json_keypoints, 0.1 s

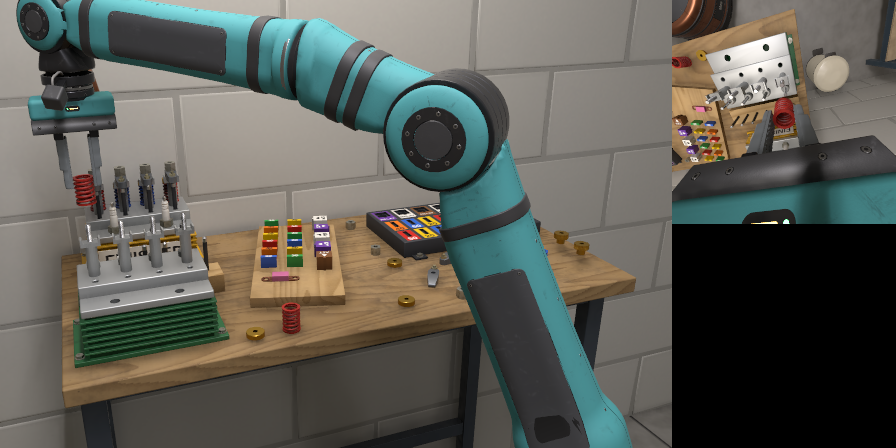R 676 469 248, 0 -1 -100, 15 99 -1, 28. Base. Camera -335 613 531, 82 -46 -35, -49 -87 0
{"arm": {"points": [676.2, 469.6, 367.8, 672.3, 445.3, 248.0, 679.3, 492.6, 247.7]}, "base": [0.0, 0.0, 0.000]}

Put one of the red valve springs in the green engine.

{"arm": {"points": [677.4, 471.3, 356.4, 675.6, 461.4, 236.4, 678.6, 481.1, 236.4]}, "base": [-0.2, 0.1, 0.000]}
